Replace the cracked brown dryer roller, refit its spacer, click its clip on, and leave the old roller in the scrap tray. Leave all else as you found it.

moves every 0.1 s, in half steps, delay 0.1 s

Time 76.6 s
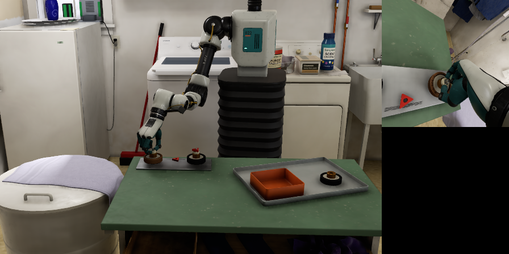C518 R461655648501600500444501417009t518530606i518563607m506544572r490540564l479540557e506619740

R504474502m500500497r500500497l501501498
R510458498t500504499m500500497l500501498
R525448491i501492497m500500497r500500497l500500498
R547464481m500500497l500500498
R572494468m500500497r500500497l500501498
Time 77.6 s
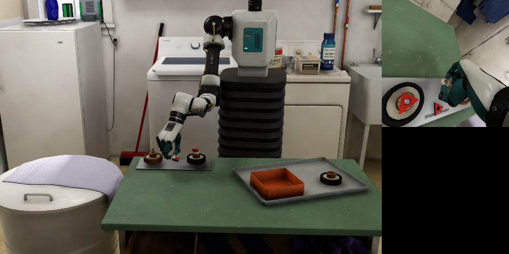C518 R482660638501600501444501417009t518530606i518563608m506545563r490541557l478542551e522619733

R512540498
R504522500t500502499i501496498r500501500
Rt500500499i500499500r500499500
Rt500498500i500502500
Rt499495501i499504500r500499500
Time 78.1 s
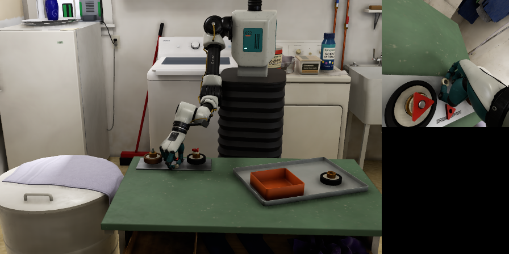C518 R483666637501600500444501417009t518530606i518563608m506545563r490542556l478542551e523619733

Rt499495501i499505500
Rt500497500
Ri500503500
Ri500502500
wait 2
R502486501t499496500i499506500m500499503r500499502l500499501
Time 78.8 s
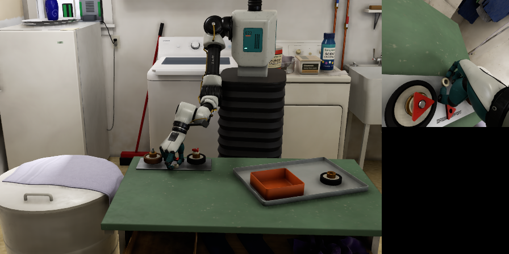C518 R483666637501600500444501417017t518525607i517569608m506545563r490541556l478542551e523619733

R499470502i499507500m500500506r500499504l501497503
R491444507i499504500m500500506l500498505
R479426513i500499500m500500506r500500506
R456422522i500498500m500499505l500500502
R434430533m500499504l501500502
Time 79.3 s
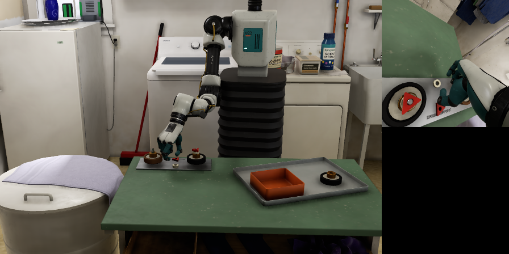C518 R478654639501600500444500417023t517521607i516574608m506544572r490540563l478539556e520619733

R420446540r500500502
R419466542r500500502l500500502
R438490532l500500502
R461504520
R485506509l500500501
